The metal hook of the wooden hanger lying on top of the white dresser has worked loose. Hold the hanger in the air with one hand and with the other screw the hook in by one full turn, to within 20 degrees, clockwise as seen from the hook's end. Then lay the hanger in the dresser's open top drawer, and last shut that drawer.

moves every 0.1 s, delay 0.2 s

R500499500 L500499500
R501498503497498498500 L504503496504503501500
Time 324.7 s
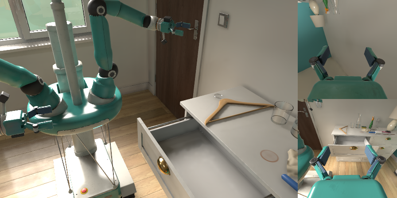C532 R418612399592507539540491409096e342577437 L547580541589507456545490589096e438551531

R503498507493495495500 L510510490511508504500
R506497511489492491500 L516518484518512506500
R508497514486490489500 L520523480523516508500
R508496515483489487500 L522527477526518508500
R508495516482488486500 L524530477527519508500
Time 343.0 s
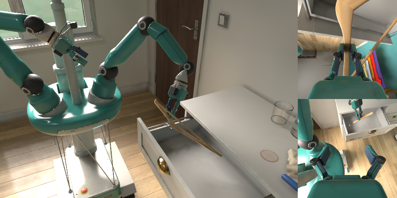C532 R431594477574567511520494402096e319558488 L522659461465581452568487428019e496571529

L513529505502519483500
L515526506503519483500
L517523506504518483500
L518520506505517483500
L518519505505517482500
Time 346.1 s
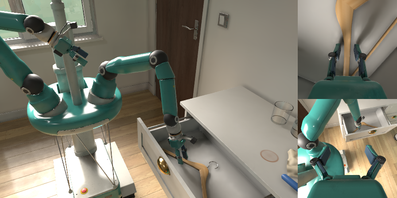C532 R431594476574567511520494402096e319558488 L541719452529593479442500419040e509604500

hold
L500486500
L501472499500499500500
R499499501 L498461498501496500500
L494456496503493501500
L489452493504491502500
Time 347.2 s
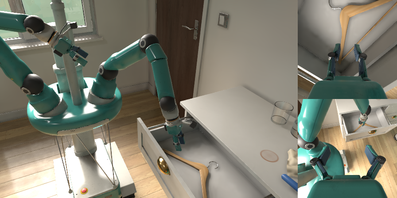C532 R431594477574567511520494402096e319558488 L534689448529595490457503410040e498584502

L468465482504483495500
L464474482504482492500
L460484484504482489500
L458491487503482488500
L456502494502482488500
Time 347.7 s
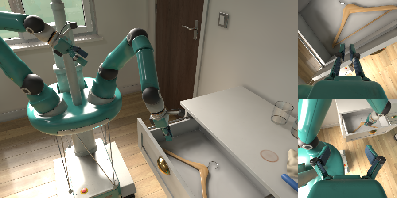C532 R431594477574567511520494402096e319558488 L518670439535593506487511402006e485577495

L456512500501481489500
L462521500500482489500
L472527496498484489500
L487529491495487489500
L501526487493490491500
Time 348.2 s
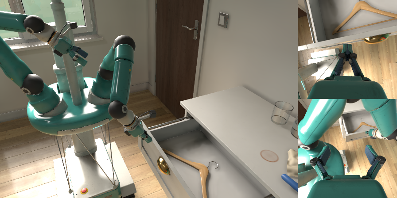C532 R431594477574567511520494402096e319558488 L495673436550584524523514404000e471582480

L512519492494493494500
L518511499496496496500
L513504501
L505500501
hold
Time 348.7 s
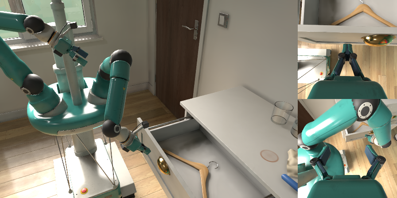C532 R431594476574567511520494402096e319558488 L496685432557578526541501409000e469593471

hold
L508499504
L517499508
L526499512
L533498515
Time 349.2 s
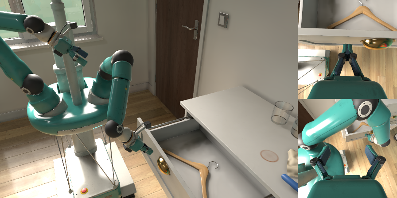C532 R431594476574567511520494402096e319558488 L499686432558578526540500409000e471593471

L541498519
L544498520
L544499520
L545499520
L545499520
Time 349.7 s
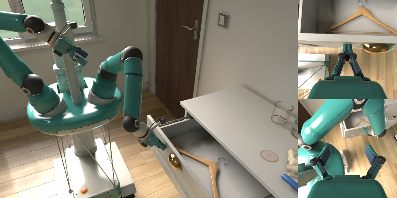C532 R431594477574567511520494402096e319558488 L516686440557578525540500409000e481591478

L545499520
L544498519
L543498519
L541498518
L538498516
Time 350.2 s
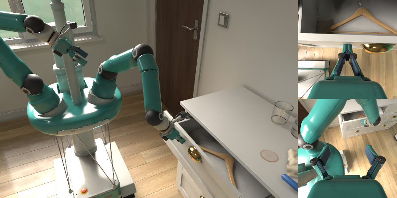C532 R431594477574567511520494402096e319558488 L539686450557578526541500409000e493592487

L533498514
L529498512
L525498511
L521498509
L517498507
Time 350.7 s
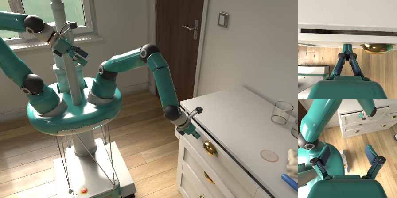C532 R431594477574567511520494402096e319558488 L558686459557578526541500409000e500594494

L511499505
L505500503
hold
hold
L488494495
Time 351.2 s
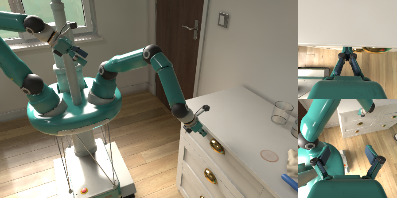C532 R431594476574567511520494402096e319558488 L565685462557578525540500409000e503596496

L474489489500500500540
L464487484499500500540
L463487484500500500540
L467488486500500500540
L472489488500499500540
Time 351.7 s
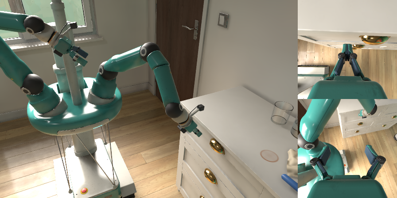C532 R431594477574567511520494402096e319558488 L556682458558578525540500409002e499592494

L476491490500499500540
L481493492500500500540
L489495495500500500540
L497497499500500500529
L500499500
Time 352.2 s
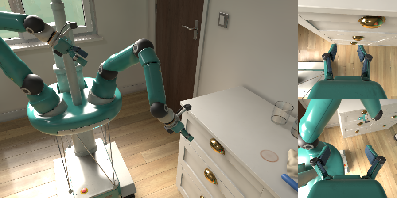C532 R431594477574567511520494402096e319558488 L541677451558578525541499409068e492587491

hold
hold
hold
hold
hold
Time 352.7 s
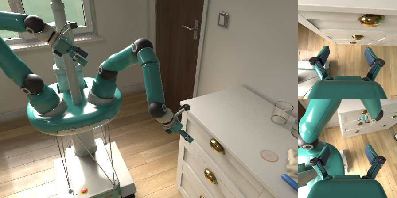C532 R431594477574567511520494402096e319558488 L540677451558578525541499409096e492587491

hold
hold
hold
hold
hold
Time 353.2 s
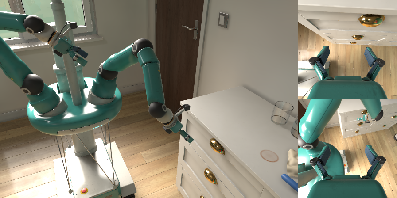C532 R431594477574567511520494402096e319558488 L540677451558578525541499409096e492587491

done
